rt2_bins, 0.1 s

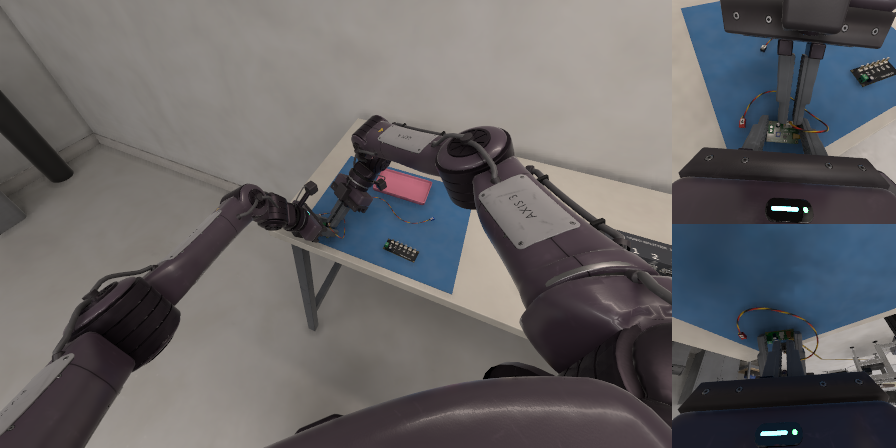R 612 -192 38, -14 58 -80, -97 -24 0, 7. L 614 -178 16, 17 -68 -72, -97 -24 0, 44. Camera 130 -28 631, 61 -22 -77, -34 -94 0

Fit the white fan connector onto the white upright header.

0 128 128 128 128 128 128 255 128 128 128 128 128 128 167
